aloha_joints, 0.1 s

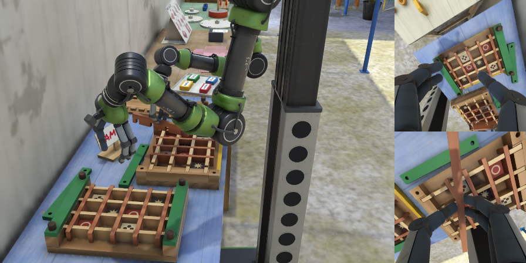R joints -18 -19 126 24 -79 139, 351 -95 198, -3 -6 -100, -50 -86 6, 6, tips 0 -12 143, 12 12 146, -12 11 146. L joints 35 8 125 43 -113 128, 440 390 351, 3 2 -100, 76 -64 1, 59, tips 0 39 146, 12 -38 147, -12 -38 147. Torso joints 809. Base. Camera 261 1351 914, -3 -88 -47, -100 3 1
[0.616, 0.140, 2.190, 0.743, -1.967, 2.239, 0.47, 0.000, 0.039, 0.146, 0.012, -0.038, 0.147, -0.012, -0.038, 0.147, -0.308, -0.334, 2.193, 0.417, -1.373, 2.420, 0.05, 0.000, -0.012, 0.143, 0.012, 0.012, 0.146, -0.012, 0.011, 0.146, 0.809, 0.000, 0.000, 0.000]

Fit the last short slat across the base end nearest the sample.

[0.616, 0.140, 2.190, 0.743, -1.966, 2.239, 0.47, 0.000, 0.039, 0.146, 0.012, -0.039, 0.147, -0.012, -0.039, 0.147, -0.551, -0.350, 2.112, 0.414, -1.267, 2.420, 0.00, 0.000, 0.015, 0.127, 0.012, -0.012, 0.134, -0.012, -0.013, 0.133, 0.809, 0.000, 0.000, 0.000]
